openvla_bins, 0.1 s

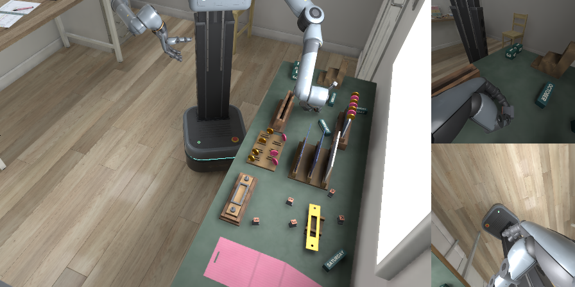R -142 -427 1450, 89 12 45, -44 48 76, 96, tips 17 -13 122, 29 106 123, 6 107 125, -18 107 121. L 461 -160 1474, 55 44 71, 56 44 -70, 3, tips 16 -33 123, 25 -61 125, 6 -44 72, -13 -40 64. Base. Camera 1009, 2 -67 -74

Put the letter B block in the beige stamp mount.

128 128 128 128 128 128 255 128 128 128 128 128 128 128 128 128 128 128 128 129 125 126 106 110 132 0 128 127 128 128 129 128 128 128 127 128 128 127 128 128 128
